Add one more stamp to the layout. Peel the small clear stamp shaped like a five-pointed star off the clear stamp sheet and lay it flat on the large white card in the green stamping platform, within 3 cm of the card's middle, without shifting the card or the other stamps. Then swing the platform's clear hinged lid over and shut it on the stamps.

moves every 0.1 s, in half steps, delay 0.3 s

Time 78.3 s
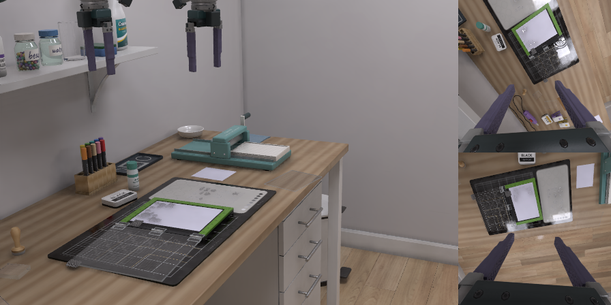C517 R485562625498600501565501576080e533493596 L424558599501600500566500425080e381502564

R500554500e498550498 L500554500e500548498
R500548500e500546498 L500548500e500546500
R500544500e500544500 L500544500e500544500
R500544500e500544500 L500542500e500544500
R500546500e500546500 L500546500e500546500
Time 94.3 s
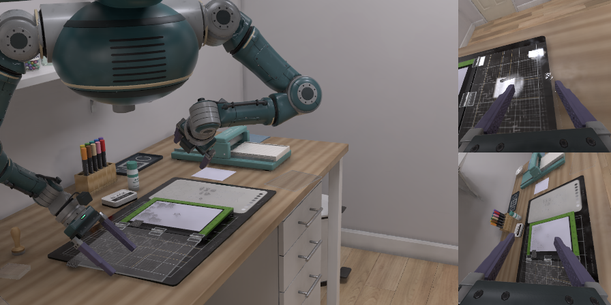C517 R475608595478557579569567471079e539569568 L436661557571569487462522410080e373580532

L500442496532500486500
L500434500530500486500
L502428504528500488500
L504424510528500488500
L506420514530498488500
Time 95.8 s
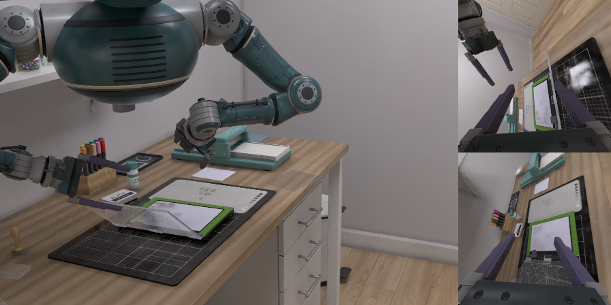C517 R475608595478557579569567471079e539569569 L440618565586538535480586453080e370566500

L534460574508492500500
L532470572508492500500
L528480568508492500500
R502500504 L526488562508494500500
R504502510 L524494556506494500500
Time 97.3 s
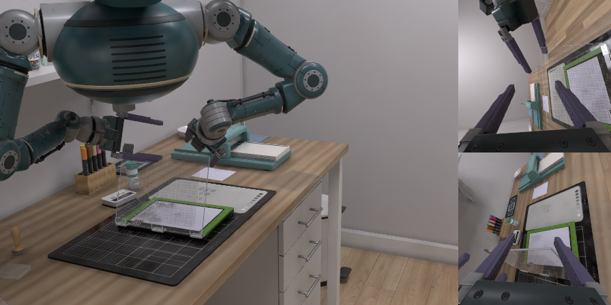C517 R481613609478557579569566471079e544561579 L455602602579532551485592465080e386584520

R524572556 L498500500502500498500
R520576548
R516576540500500498500 L500502498500500500500
R512574530 L500500500
R508566520498500498500
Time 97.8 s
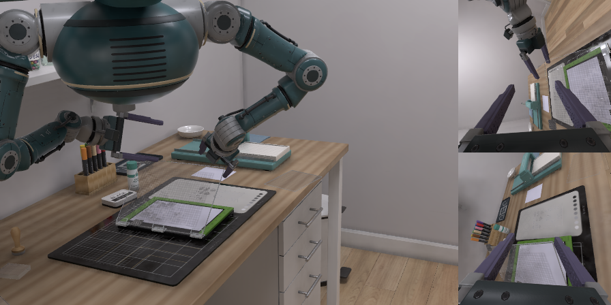C517 R488627626479558579570565471079e544558584 L455602602579532552485593465080e386584520

R506558512
R504548506
R502540500
R502528496e486516502
R502520492
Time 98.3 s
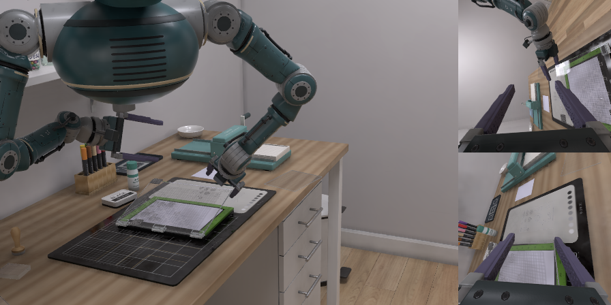C517 R491645634479558578571564471079e538566584 L455602602579532552485593465080e386584520

R502512490
R502508490
R502504490
R502502490
R502502488
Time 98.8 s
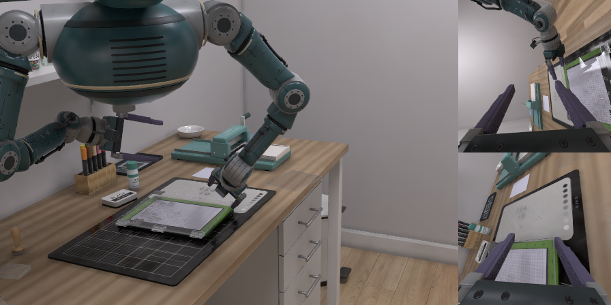C517 R492652633479559578571564471079e535570584 L455602602579532552485593465080e386584520

R502504488
hold
hold
hold
R512480490
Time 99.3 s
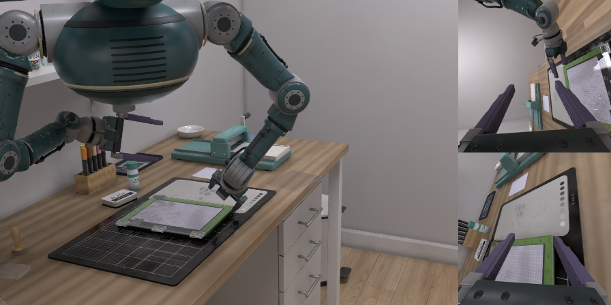C517 R492653631479559578571564470079e535570582 L455602602579532552485593465080e386584520

R522460480
R528438470
R522428466
R516426464
R512432466
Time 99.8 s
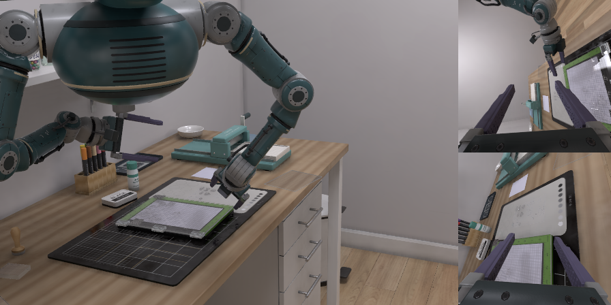C517 R495649628479559578571564470079e538567582 L455602602579532552485593465080e386584520

R506448474
R504464484
R500480492
hold
hold
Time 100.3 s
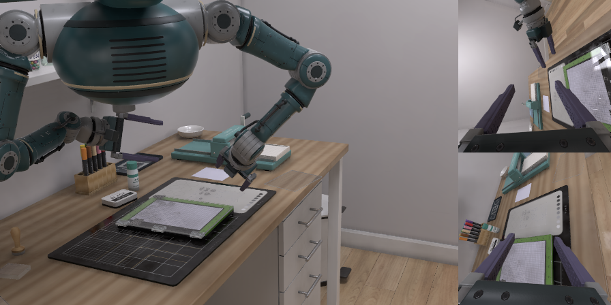C517 R499633620479560578571564470079e546555582 L455602602579532552486593465080e386584520

hold
hold
hold
hold
hold
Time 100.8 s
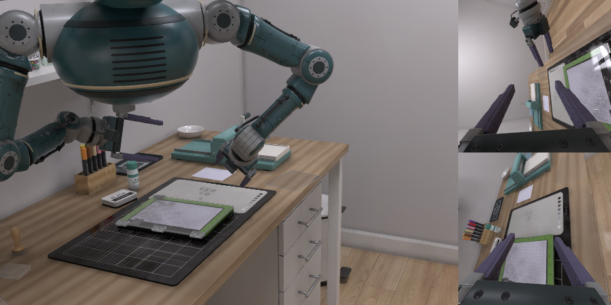C517 R499630619479559578571564470079e547554582 L455602602579532552485593465080e386584520

hold
hold
hold
hold
hold
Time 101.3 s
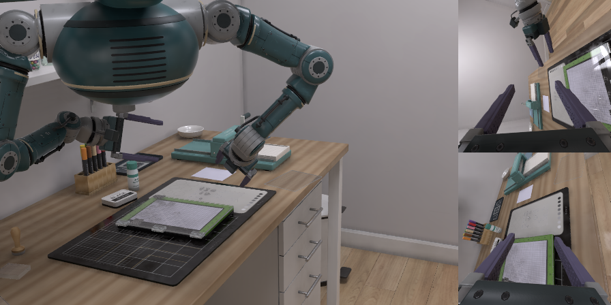C517 R499630619479559578571564470079e547554582 L455602602579532552485593465080e386584520

done
